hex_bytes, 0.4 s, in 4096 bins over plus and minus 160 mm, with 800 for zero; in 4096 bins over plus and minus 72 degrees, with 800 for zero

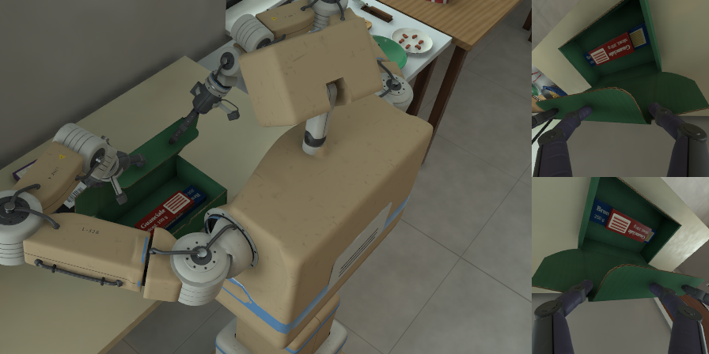R -132 1056 1068, -55 82 -14, -23 -30 -93, 82, tips 0 -48 146, 0 50 147. L -256 1056 918, 3 83 56, -87 30 -40, 83, tips 0 49 146, 0 -50 146. Base. Camera 1310, 6 75 66, 100 -7 0

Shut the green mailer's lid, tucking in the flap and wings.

7CB6C17529D38C97AC59A8008008008008008007B793F75E62B8CD8506F980080080080080C80E800800800
